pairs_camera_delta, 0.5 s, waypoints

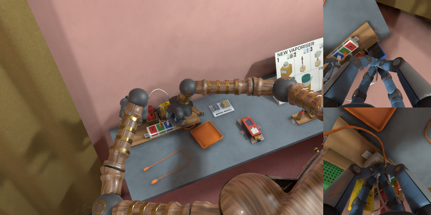R 72 64 1653, -17 55 82, -93 19 -32, 3, tips 0 -12 178, 15 1 179, 0 10 178, -14 1 178. L -140 36 1463, -18 25 95, -86 43 -27, 2, tips 0 10 178, 14 0 178, 0 -11 178, -12 1 179. Base. Camera 1425, -6 -60 -80

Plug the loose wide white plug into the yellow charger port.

R: position x=+2 y=+2 z=+1 rotation rx=+0.2 ry=+0.0 rz=+0.1 grip=-3 thumb thumb_x=+0 thumb_y=+18 thumb_z=-12 index index_x=-30 index_y=-1 index_z=-20 middle middle_x=+0 middle_y=-27 middle_z=-19 ring ring_x=+30 ring_y=-1 ring_z=-20 | L: position x=+1 y=+0 z=-2 rotation rx=+0.1 ry=-0.1 rz=+0.0 grip=-2 thumb thumb_x=+0 thumb_y=-20 thumb_z=-14 index index_x=-31 index_y=-1 index_z=-22 middle middle_x=+0 middle_y=+31 middle_z=-22 ring ring_x=+32 ring_y=-1 ring_z=-23 | base forward=+0 left=+0 turn_left=+0.0
